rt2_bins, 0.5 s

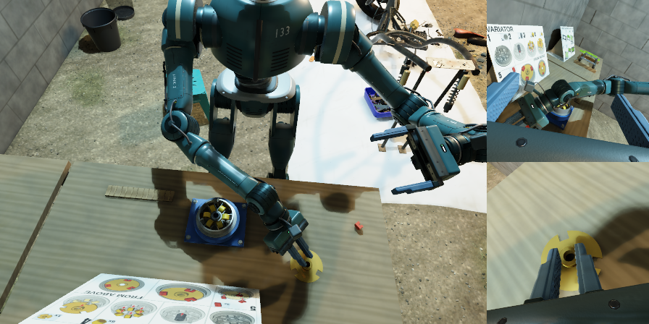R 607 170 899, 44 61 -66, 80 -59 -2, 18. L 485 290 1186, 28 -96 -7, -94 -28 18, 110. Base. Camera 858 13 1703, -55 -3 -83, -9 100 2

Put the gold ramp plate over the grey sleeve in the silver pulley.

0 132 136 114 129 127 128 157 128 128 128 128 128 128 0 128 128 128
